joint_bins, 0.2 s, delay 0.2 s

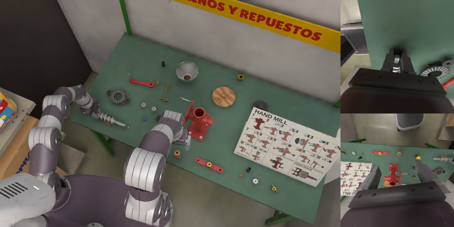R joints 6 -5 15 129 0 41 -6, 312 -216 382, 0 0 -100, 0 100 0, 94. L joints 11 81 16 51 16 37 -129, 528 245 16, -4 -17 -98, 97 -25 1, 21. Torso joints 814. Base. Camera -54 -313 1515, 39 11 -91, 17 -98 -4

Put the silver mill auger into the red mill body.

128 128 128 128 128 128 128 255 128 115 132 138 128 127 127 0 128 128 128 128
